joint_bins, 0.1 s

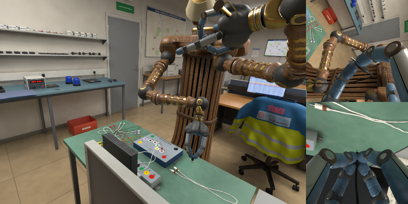R joints -11 58 -85 93 27 -87 29, 545 349 154, 48 22 -85, 23 90 37, 5, tips 0 -13 177, 13 0 178, 0 12 178, -12 -1 178. L joints 61 85 -58 72 156 -101 143, 650 357 716, -20 -96 -21, 40 -28 87, 5, tips 0 12 162, 115 0 177, -1 -13 163, -115 0 177. Torso joints 398. Base. Camera 1219 665 661, -70 -65 -30, -69 72 5

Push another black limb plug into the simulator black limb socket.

136 126 127 140 134 121 128 0 128 128 128 128 128 128 128 128 128 128 128 128 128 122 125 135 124 133 126 0 128 126 127 128 128 128 128 130 126 128 128 128 128 128 128 128
